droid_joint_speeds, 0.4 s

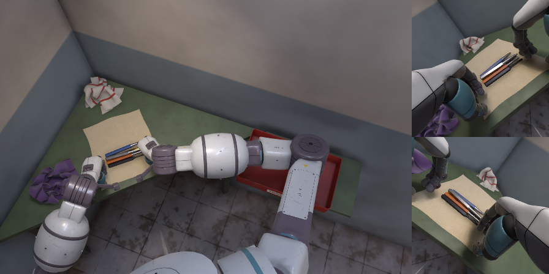R joints 85 47 -78 122 32 -76 68, 652 -85 38, 1 0 -100, 99 16 1, 30, tips 21 33 153, 30 83 155, 6 83 154. L joints 50 29 -32 123 20 -93 35, 647 107 48, 0 0 -100, -99 13 0, 23, tips 22 -38 152, 29 -80 154, 6 -82 154. Torso joints 454. Base. Camera 111 -87 1286, 40 -16 -90, -38 -92 0

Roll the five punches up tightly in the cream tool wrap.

[0.00, 0.00, 0.00, 0.00, -0.01, -0.01, 0.01, 0.75, 0.000, 0.000, 0.000, 0.000, 0.000, 0.000, 0.000, 0.000, 0.000, -0.03, 0.00, -0.01, -0.02, -0.03, 0.04, 0.00, 0.75, 0.000, 0.000, 0.000, 0.000, 0.000, 0.000, 0.000, 0.000, 0.000, 0.000, 0.000, 0.000, 0.000]
